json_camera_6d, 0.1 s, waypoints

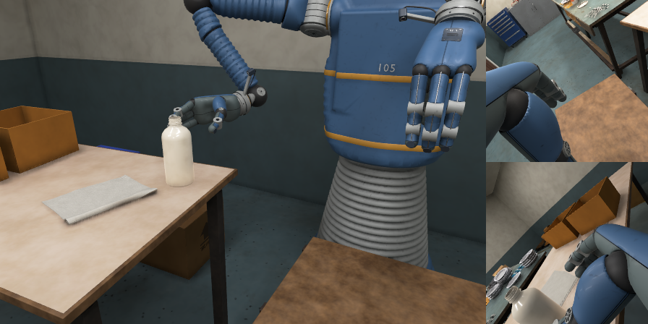R -159 -115 1145, -25 59 -76, -96 -8 26, 110, tips 26 7 198, 37 143 200, 7 143 200, -22 144 194. L 389 -77 771, 2 93 37, 50 -33 80, 154, tips 26 17 196, 37 -167 198, 7 -168 200, -22 -169 194. Camera 1209, -2 -93 -37
{"right": {"position": [-0.159, -0.115, 1.145], "rotation": [-0.091, -0.801, -0.592, -0.963, -0.079, 0.256], "gripper": 0.110, "thumb": [0.026, 0.007, 0.198], "index": [0.037, 0.143, 0.200], "middle": [0.007, 0.143, 0.200], "ring": [-0.022, 0.144, 0.194]}, "left": {"position": [0.389, -0.077, 0.771], "rotation": [-0.864, -0.171, 0.473, 0.503, -0.331, 0.799], "gripper": 0.154, "thumb": [0.026, 0.017, 0.196], "index": [0.037, -0.167, 0.198], "middle": [0.007, -0.168, 0.200], "ring": [-0.022, -0.169, 0.194]}}

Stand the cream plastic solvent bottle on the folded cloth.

{"right": {"position": [-0.160, -0.113, 1.142], "rotation": [-0.093, -0.798, -0.595, -0.963, -0.080, 0.257], "gripper": 0.110, "thumb": [0.026, 0.007, 0.198], "index": [0.037, 0.143, 0.200], "middle": [0.007, 0.143, 0.200], "ring": [-0.022, 0.144, 0.194]}, "left": {"position": [0.388, -0.077, 0.771], "rotation": [-0.864, -0.172, 0.474, 0.503, -0.330, 0.799], "gripper": 0.154, "thumb": [0.026, 0.017, 0.196], "index": [0.037, -0.167, 0.198], "middle": [0.007, -0.168, 0.200], "ring": [-0.022, -0.169, 0.194]}}
